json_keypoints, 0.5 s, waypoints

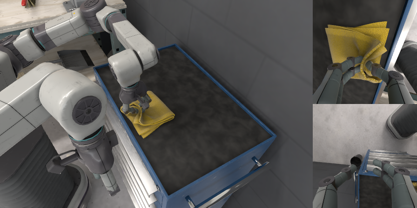R 640 -110 1132, 10 -8 -99, -76 64 -13, 38, tips 0 -28 145, 12 27 147, -12 27 147. L 599 211 1007, 6 21 -98, -64 -75 -20, 3, tips 0 9 142, 12 -11 144, -12 -11 145. Camera 789 -274 1605, -17 65 -74, 96 27 3
{"right": {"points": [627.1, -99.8, 1251.0, 661.7, -128.0, 1135.9, 617.7, -91.2, 1128.2], "thumb": [0.0, -28.2, 145.4], "index": [11.5, 26.8, 146.7], "middle": [-11.5, 26.7, 146.8]}, "left": {"points": [591.0, 185.6, 1124.2, 591.2, 202.2, 1004.7, 606.0, 219.6, 1009.4], "thumb": [0.0, 9.4, 141.9], "index": [11.5, -10.9, 144.4], "middle": [-11.5, -11.1, 144.7]}}

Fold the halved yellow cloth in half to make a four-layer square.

{"right": {"points": [627.1, -98.9, 1250.8, 661.9, -127.4, 1135.8, 617.8, -90.5, 1128.0], "thumb": [0.0, -28.3, 145.4], "index": [11.5, 26.9, 146.6], "middle": [-11.5, 26.8, 146.8]}, "left": {"points": [590.5, 187.5, 1119.9, 611.6, 188.8, 1001.3, 623.6, 204.3, 1005.3], "thumb": [0.0, 0.5, 137.8], "index": [11.5, -3.5, 141.3], "middle": [-11.5, -2.6, 141.4]}}
